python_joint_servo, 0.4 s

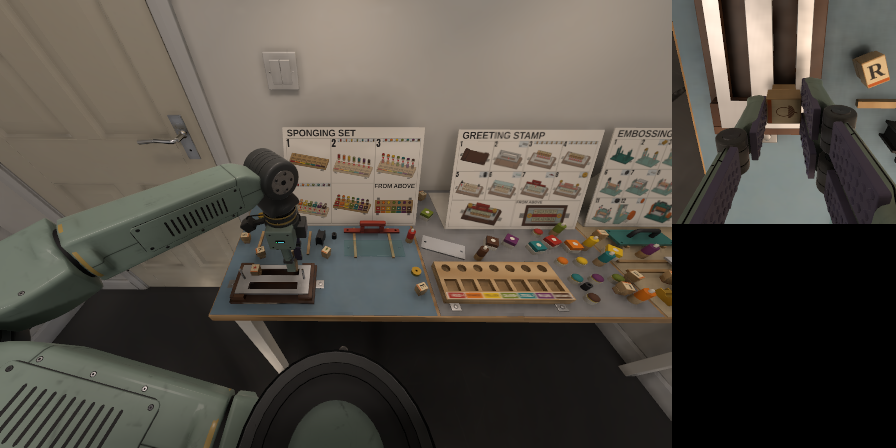R joints -87 107 79 131 70 87 -135, 556 107 84, 0 0 -100, 100 0 0, 23. Torso joints 608. Base. Head 0 46. Camera 237 0 539, 70 0 -72, 0 -100 0
arm.servo_j([-1.514, 1.861, 1.380, 2.286, 1.225, 1.521, -2.357])
arm.gripper.move(0.023)
torso.move(0.608)
base.move(0.000, 0.000, 0.000)
head.move(-0.001, 0.799)

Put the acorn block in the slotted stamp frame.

arm.servo_j([-1.513, 1.852, 1.403, 2.293, 1.247, 1.508, -2.360])
arm.gripper.move(0.019)
